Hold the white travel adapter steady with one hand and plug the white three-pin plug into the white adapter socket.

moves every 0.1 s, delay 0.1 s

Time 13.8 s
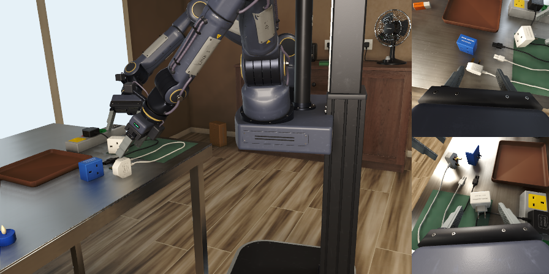C517 R426587565484570431403500523083e494497627 L443584507442577527540499591074e523478470

R500499501 L509500482500515503500
R501500501 L507500488500510502500
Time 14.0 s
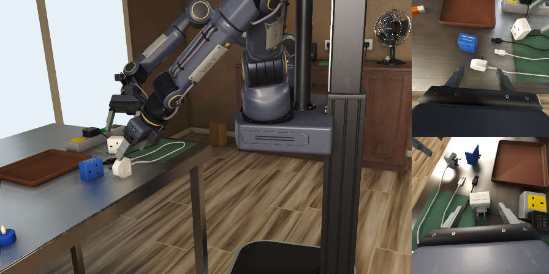C517 R426587565484571431403500523083e494497626 L445584501445575537555499584074e530484464

L504500493500506501500
L502500497500503501500
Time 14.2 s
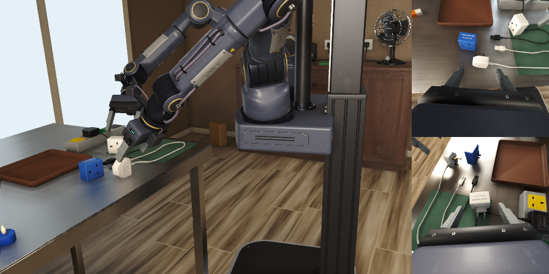C517 R426587565484571431403500523083e494497626 L446584499447575540560500580074e534488461

hold
hold
